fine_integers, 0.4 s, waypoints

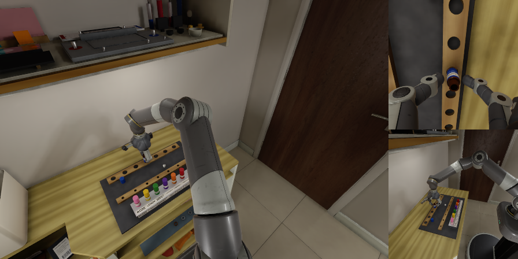R 738 -34 61, 7 0 -100, 99 8 7, 34, tips 0 -30 176, 30 124 157, 0 28 178, -30 125 157. Base. Camera 11 109 841, 64 -42 -65, -56 -83 0
73814,-3358,6121,21014,22710,715,3445,0,-2975,17633,3034,12429,15688,0,2800,17834,-3034,12453,15689,0,0,0

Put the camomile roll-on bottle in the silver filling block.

73827,-3383,6188,21005,22695,733,2322,0,-2375,17633,3034,12403,15715,0,2200,17834,-3034,12413,15742,7,-1,-3
